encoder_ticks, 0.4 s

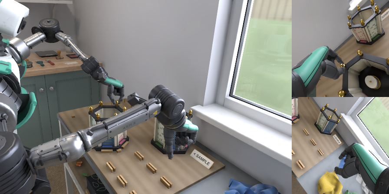R joints 124 93 -106 102 103 -65 -22, 473 -435 244, 1 -1 -100, 88 48 0, 16, tips 15 25 124, 15 69 125, 7 43 74, -10 40 66, -21 39 60. L joints 125 36 -119 120 59 -65 93, 502 69 192, 7 2 -100, -100 1 -7, 1, tips 15 -34 123, 18 -56 125, 7 -45 63, -10 -43 56, -22 -42 51. Torso joints 232. Base. Camera 119 -873 637, 46 80 -38, 87 -48 4
3453,3111,840,3206,3219,1314,1795,16,15,25,124,15,69,125,7,43,74,-10,40,66,-21,39,60,3471,2461,690,3414,2718,1303,3102,1,15,-34,123,18,-56,125,7,-45,63,-10,-43,56,-22,-42,51,232,0,0,2048

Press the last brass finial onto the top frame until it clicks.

3452,3107,839,3202,3220,1315,1796,16,15,25,124,15,69,125,7,43,74,-10,40,65,-21,39,59,3452,2464,682,3413,2692,1314,3116,0,22,-65,109,22,-26,109,7,-45,63,-11,-43,56,-22,-42,51,232,0,0,2048
